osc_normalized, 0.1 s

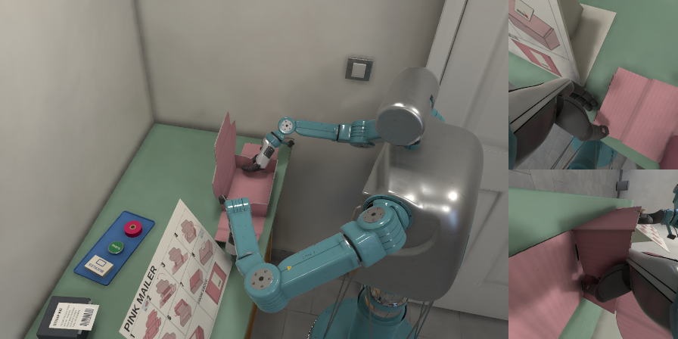R 625 -163 841, 74 13 -67, -29 95 -13, 0, tips 16 39 123, 21 50 125, 3 49 124. L 459 178 860, -10 -66 -74, -10 -74 67, 45, tips 15 -17 125, 21 -76 126, 4 -77 125. Base. Camera 19 1036 2085, 32 -66 -68, -90 -44 1

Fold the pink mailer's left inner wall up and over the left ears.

[0.000, 0.000, 0.000, 0.000, 0.000, 0.000, 1.00, 0.000, 0.000, 0.000, 0.000, 0.000, 0.000, 0.000, 0.000, 0.000, 0.017, -0.062, -0.006, 0.000, 0.000, 0.000, 0.07, 0.000, 0.000, 0.000, 0.000, 0.000, 0.000, 0.000, 0.000, 0.000, 0.000, 0.000, 0.000]
